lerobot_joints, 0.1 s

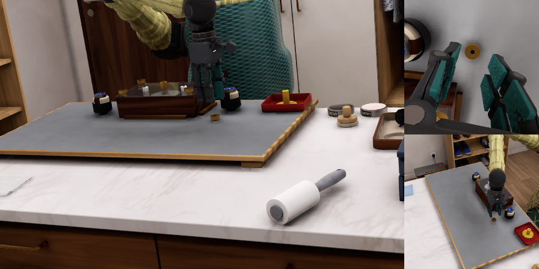R joints 123 6 61 73 -51 -80 -17, 816 131 106, 0 -1 -100, 95 -31 0, 39. Torso joints 450. Camera 2529 616 540, -91 -28 -29, -25 96 -13
{"j1.pos": 122.8, "j2.pos": 5.6, "j3.pos": 60.9, "j4.pos": 72.8, "j5.pos": -50.8, "j6.pos": -79.5, "j7.pos": -17.0, "grip.pos": 35, "t1.pos": 450.2}

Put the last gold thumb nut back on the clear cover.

{"j1.pos": 120.2, "j2.pos": 6.4, "j3.pos": 63.3, "j4.pos": 73.5, "j5.pos": -54.4, "j6.pos": -79.3, "j7.pos": -35.6, "grip.pos": 35, "t1.pos": 449.5}
